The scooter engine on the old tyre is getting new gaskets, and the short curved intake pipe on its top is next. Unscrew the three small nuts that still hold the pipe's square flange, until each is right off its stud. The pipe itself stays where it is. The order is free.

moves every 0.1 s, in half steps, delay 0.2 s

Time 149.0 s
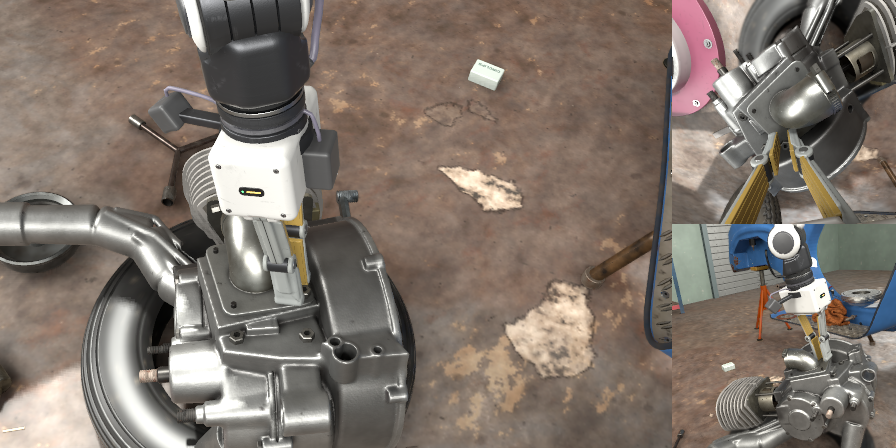C553 R501633336516598485512513598013

R503500493490424519500
R503500493490424519500
R504500493490420517500
R505500495487418515500
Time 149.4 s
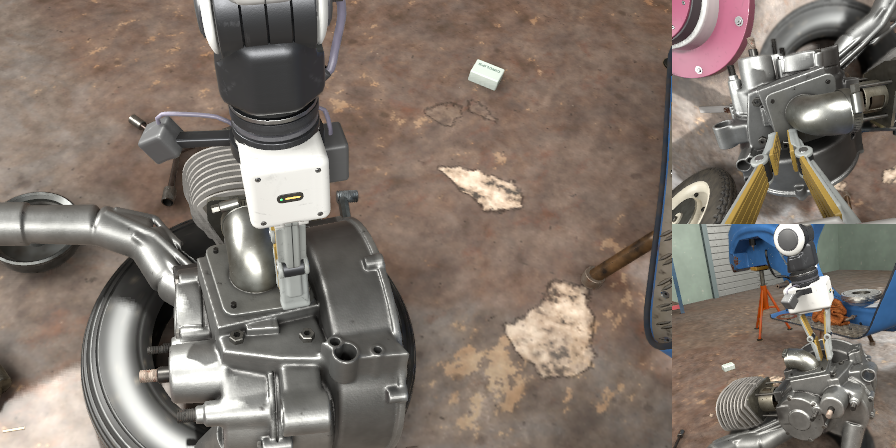C553 R501633335511599487469516594013

R505500495489424513510
R503500497492450508505
R502502500497486503500
R500502502501528494500
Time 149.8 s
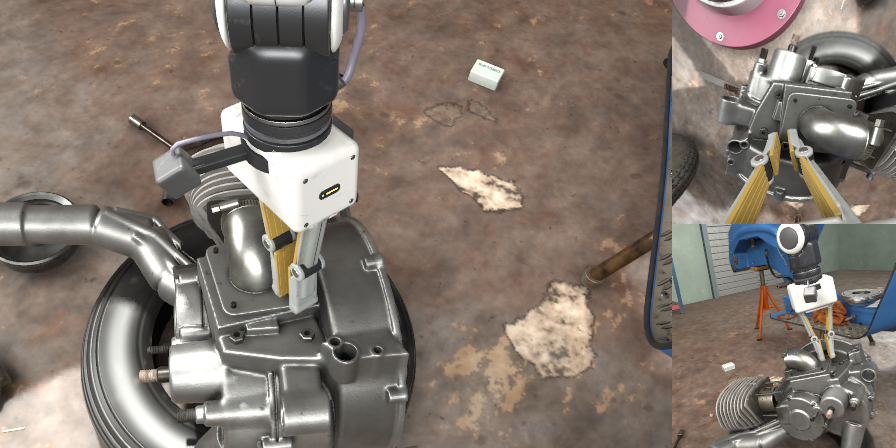C553 R502632334508599486433516572013

R499504506505558486500
R499502506508576484500
R499500506510580481500
R499500504510578481500
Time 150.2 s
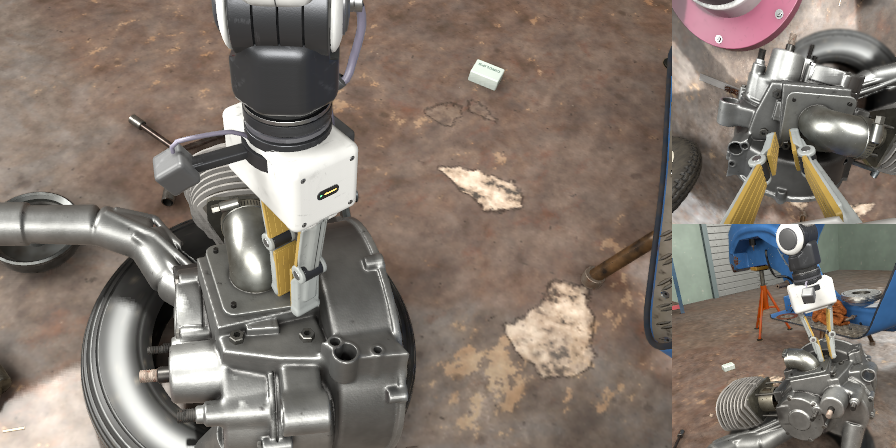C553 R502633335510598486451517586018

R497498507510576481500
R497500507510576481500
R496500507510578479500
R497502505508574480489
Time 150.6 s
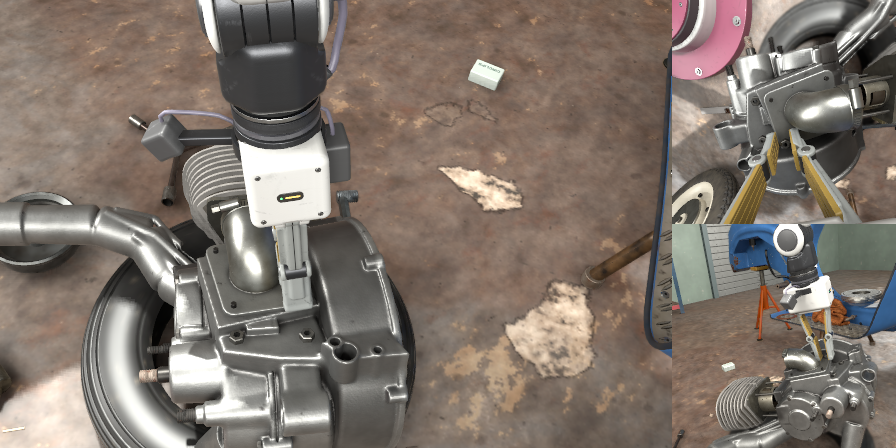C553 R502633336514598486494515599018

R497502503505552486500
R499502502503520495500
R500500498499482504500
R501500496495452514500
